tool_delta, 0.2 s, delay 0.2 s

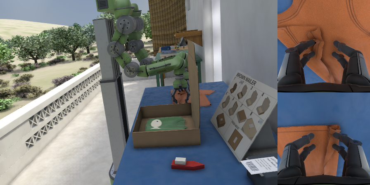R 226 504 1514, 0 100 0, -99 0 12, 49, tips 19 -33 146, 18 33 147, -18 33 147, -18 -33 147. L 298 508 1768, 0 100 0, 79 0 -62, 50, tips 18 33 146, 18 -33 147, -18 -33 147, -18 33 146. Base. Camera 544, -3 26 96, 99 12 0

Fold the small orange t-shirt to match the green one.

R500500503500500500501t500500500i500500500m500500500r500500500 L500503501500500500501t500500500i500500500m500500500r500500500
